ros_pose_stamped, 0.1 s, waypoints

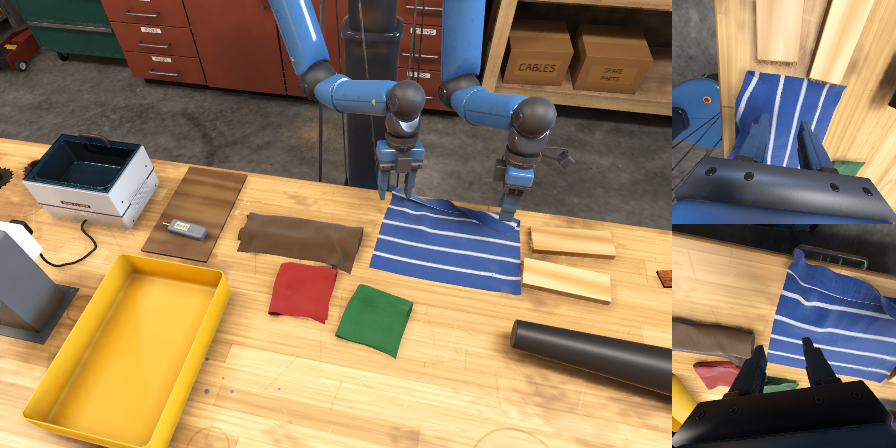R 434 115 986, 24 -3 -97, -27 96 -10, 50. L 457 360 987, 20 -2 -98, 98 -8 20, 40. Camera 1181 131 1799, -61 -13 -78, -16 99 -4
right_pose: {position: {x: 0.4343, y: 0.1149, z: 0.9858}, orientation: {x: -0.141, y: 0.982, z: -0.032, w: 0.120}}
right_gripper: {position: 0.0498}
left_pose: {position: {x: 0.4571, y: 0.3601, z: 0.9870}, orientation: {x: 0.733, y: 0.673, z: 0.068, w: 0.074}}
left_gripper: {position: 0.0399}

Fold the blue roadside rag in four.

right_pose: {position: {x: 0.4339, y: 0.1153, z: 0.9856}, orientation: {x: -0.139, y: 0.982, z: -0.032, w: 0.121}}
left_pose: {position: {x: 0.4559, y: 0.3610, z: 0.9863}, orientation: {x: 0.733, y: 0.672, z: 0.069, w: 0.075}}
